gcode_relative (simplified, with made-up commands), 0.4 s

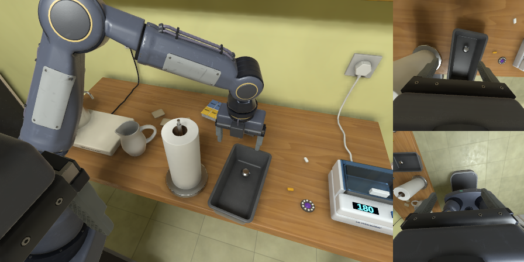R 370 75 485, 0 0 -100, 0 -100 0, 110. L 420 522 181, 1 11 -99, 100 2 1, 96. Camera 484 99 675, -28 62 -73, 93 36 -5

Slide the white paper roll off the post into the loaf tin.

T2 G91 G1 X-47.1 Y-19.1 Z77.2 A3.8 B0.1 C-25.0 S109.5
